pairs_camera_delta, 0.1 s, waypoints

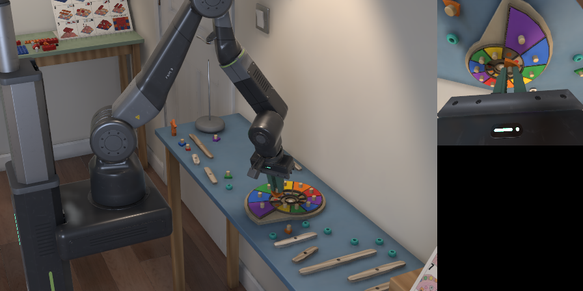R 165 117 1833, 20 70 69, -86 -21 46, 11. Base. Camera 981, -2 -90 -44

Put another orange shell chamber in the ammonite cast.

position x=+1 y=+10 z=+2 rotation rx=-0.1 ry=+0.0 rz=-0.1 grip=-11 | base forward=+0 left=-1 turn_left=+0.0
